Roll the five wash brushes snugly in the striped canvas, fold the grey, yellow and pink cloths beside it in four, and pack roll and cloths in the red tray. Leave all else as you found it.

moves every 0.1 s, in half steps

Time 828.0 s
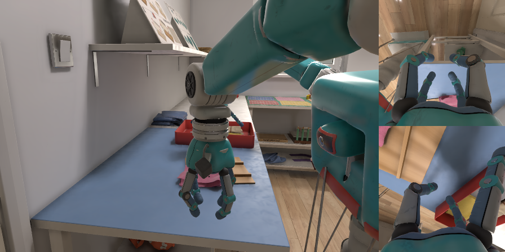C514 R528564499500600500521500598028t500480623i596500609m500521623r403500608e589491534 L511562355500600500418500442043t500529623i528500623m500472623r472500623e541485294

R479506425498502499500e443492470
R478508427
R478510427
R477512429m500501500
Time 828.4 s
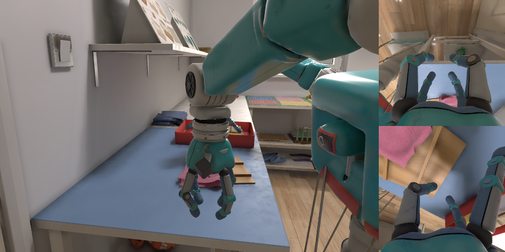C514 R524567483501600500522500598028t500479623i596500609m500521623r403500608e577490527 L511562355500600500418500442043t500529623i528500623m500472623r472500623e541485294

R477514429499502502500
R479518429
R481524430500502500500e445506451
R483532435e448508450
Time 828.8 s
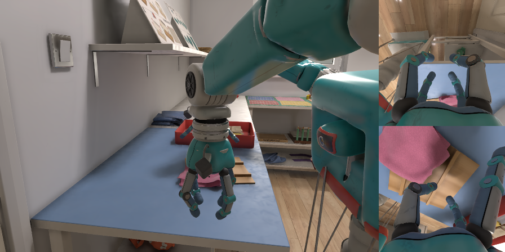C514 R519571468501600500523500597029t500479623i596500609m500521623r403500608e565491518 L511562355500600500418500442043t500529623i528500623m500472623r472500623e541485294

R484546447e453518457
R489552460
R496534479
R501510494
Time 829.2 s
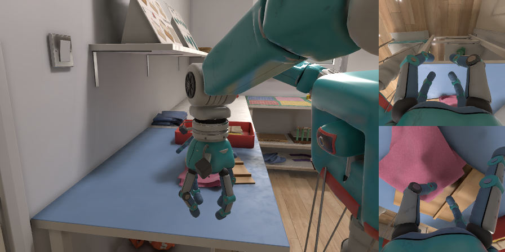C514 R516581459501600500523500597029t500479623i596500609m500521623r403500608e557495510 L511563355500600500418500442043t500529623i528500623m500472623r472500623e541485294

R502498501
hold
R502498501
R503506499500502500500
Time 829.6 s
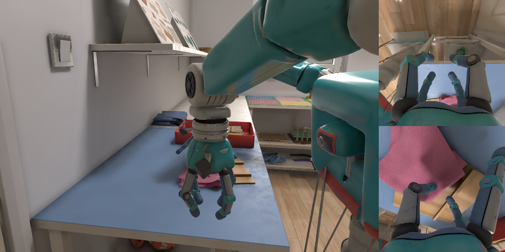C514 R516581459500600500524500597029t500479623i596500609m500521623r403500608e557495510 L511562355500600500418500442043t500529623i528500623m500472623r472500623e541485294

R503514499
R501516498
R500516500499500502500
R502518501
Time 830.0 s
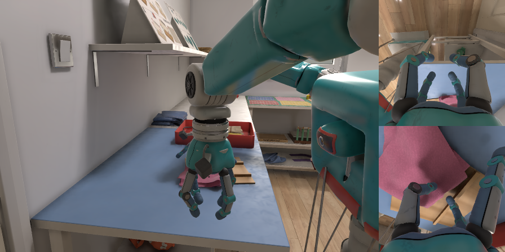C514 R516586459500600500524500597029t500479623i596500609m500521623r403500608e556497510 L511562355500600500418500442043t500529623i528500623m500472623r472500623e541485294

R503518499
R501512498
R501506498
R502504501
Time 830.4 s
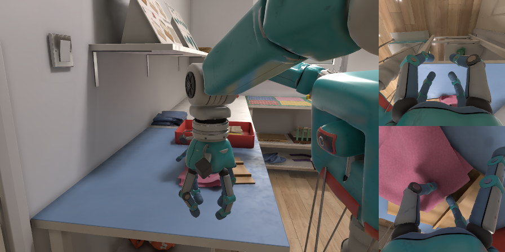C514 R516589459500600500524500597029t500479623i596500609m500521623r403500608e555499510 L511562355500600500418500442043t500529623i528500623m500472623r472500623e541485294

R502504501
Rt500499500
hold
Rt500499500m500498499
Rt500504499i499500501m500493497r502500501
Rt500502501i500500499m500497500r501500500
